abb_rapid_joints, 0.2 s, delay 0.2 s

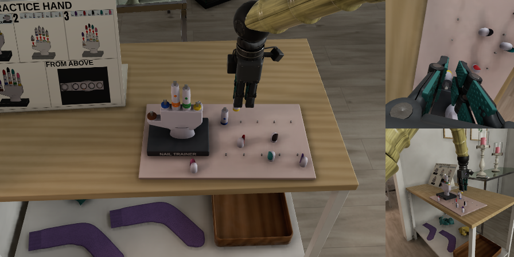R joints 139 8 9 93 -16 -48 128, 814 -213 114, 1 0 -100, -90 43 -1, 16. Torso joints 483. Camera 156 228 869, 61 -27 -74, -42 -91 -1
MoveAbsJ [139.2,7.5,8.9,92.7,-15.7,-47.6,127.9], vmax, fine, tool0;
g_MoveTo 16.3;
Set_torso [483.3];

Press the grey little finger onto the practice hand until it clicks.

MoveAbsJ [144.1,3.5,12.9,89.4,-12.5,-56.2,130.9], vmax, fine, tool0;
g_MoveTo 0.0;
